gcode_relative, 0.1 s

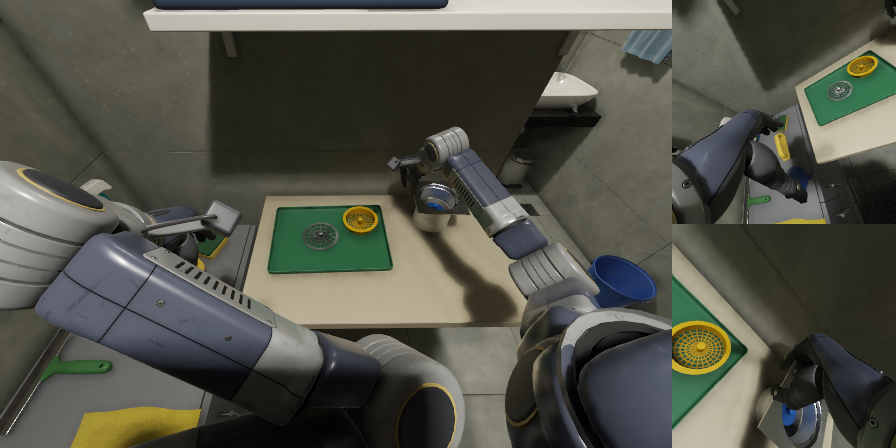R 648 -354 149, 0 -10 -99, 100 -1 0, 16, tips 15 25 124, 15 69 126, 6 43 72, -10 41 64, -22 40 57. L 363 128 327, 0 0 -100, -100 0 0, 96, tips 15 12 123, 21 -106 124, 4 -106 125, -13 -107 122, -28 -104 102. Base. Camera 111 -19 658, 65 -14 -75, -22 -98 0

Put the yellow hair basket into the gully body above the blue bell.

T1 G91 G1 X2.7 Y21.5 Z-4.7 A0.0 B0.0 C1.3 S16.1
